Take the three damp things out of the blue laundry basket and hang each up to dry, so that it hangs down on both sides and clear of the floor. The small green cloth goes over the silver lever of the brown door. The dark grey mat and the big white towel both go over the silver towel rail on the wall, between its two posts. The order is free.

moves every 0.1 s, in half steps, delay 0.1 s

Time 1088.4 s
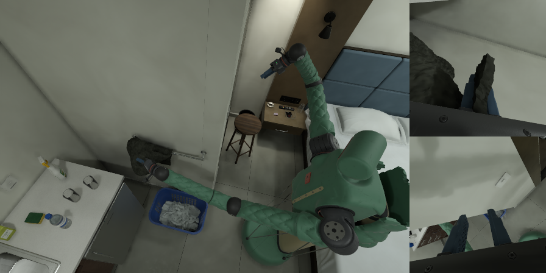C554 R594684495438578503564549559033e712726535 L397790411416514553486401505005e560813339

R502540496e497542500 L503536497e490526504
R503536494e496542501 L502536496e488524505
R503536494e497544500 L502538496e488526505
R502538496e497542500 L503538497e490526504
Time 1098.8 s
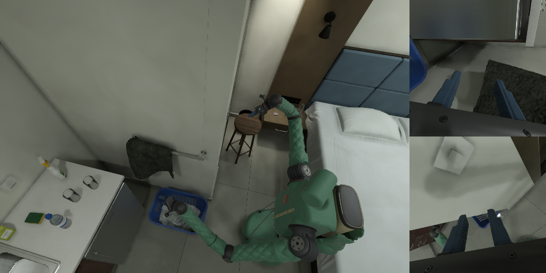C554 R594768495438578503564549559033e711810535 L427883376423547543473415545054e560914286

hold
R502496496
hold
hold
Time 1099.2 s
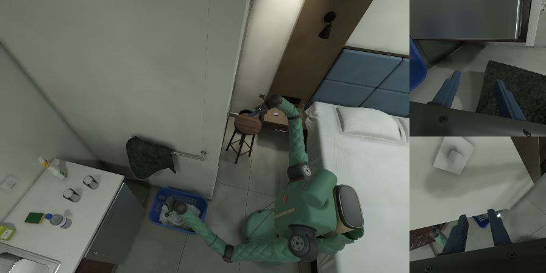C554 R594768495438578503564549559033e711810535 L427883376423547543473415545054e560914286

hold
hold
hold
hold
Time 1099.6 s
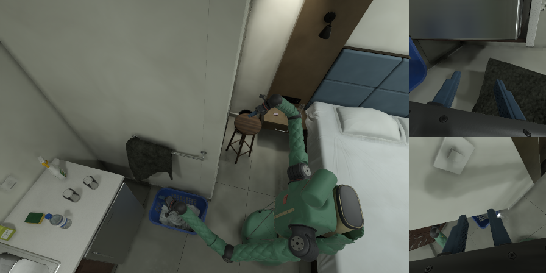C554 R594768495438578503564549559033e711810535 L427883376423547543473415545054e560914286

hold
hold
hold
hold
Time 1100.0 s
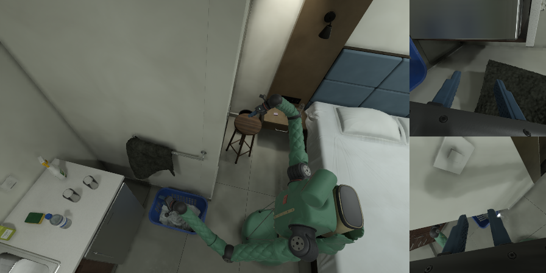C554 R594768495438578503564549559033e711810535 L427883376423547543473415545054e560914286

hold
hold
hold
L513506502494506497511
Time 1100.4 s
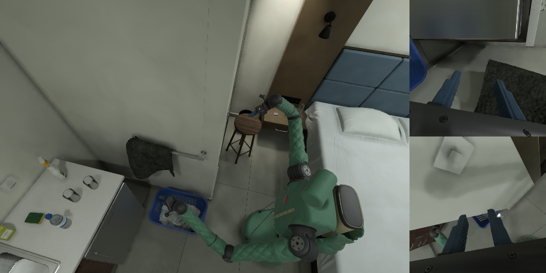C554 R594768495438578503564549559033e711810535 L427883376423547543473415545054e560914286

L525514507488514492500
L538522508482520487500
L545528510479524486500
L548530510478526485500
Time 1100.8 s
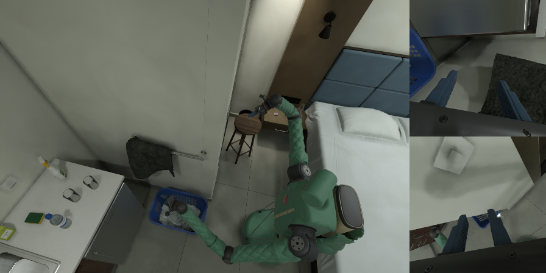C554 R594768495438578503564549559033e711810535 L433887378431557546473422556065e558912281

L549532512477526484500
L548530510477526484500
L549532512477526481500
L549530509477526481500
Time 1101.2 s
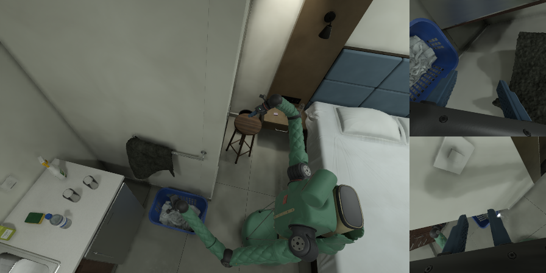C554 R594768495438578503564549559033e711810535 L443895381447571546477436573065e555909278

L549530509477526484500
L551530508477526484500
L551530508477526484500
L548528507478526482500
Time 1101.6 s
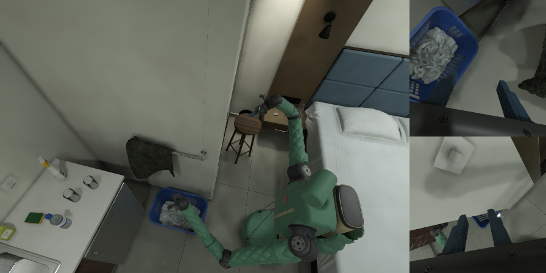C554 R594768495438578503564549559033e711810535 L453902383466585540486453587065e552905277

L549530509478526482500
L549528509477526484500
L549528509477526484500e486486526
L548526507478526482500e484480521
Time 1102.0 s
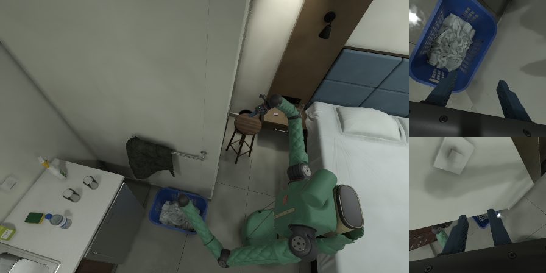C554 R594768495438578503564549559033e711810535 L463909385483594530499470595065e549902280

L549528506478526482500e473464506
L547526503477526484500e467454500
L548526505477526484500e463448501
L548524505478526482500e460442504
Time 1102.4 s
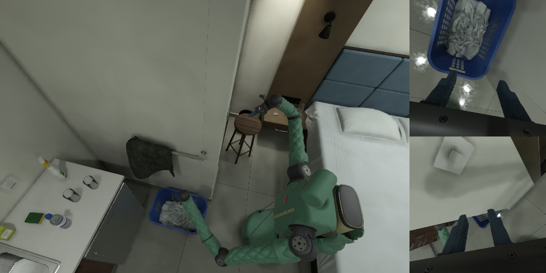C554 R594768495438578503564549559033e711810535 L474916387500599515515486598065e543894279

L547524503479526484500e460438507
L538520503482520487500e468446513
L530514503485516490500e475456517
L517506501e485474516
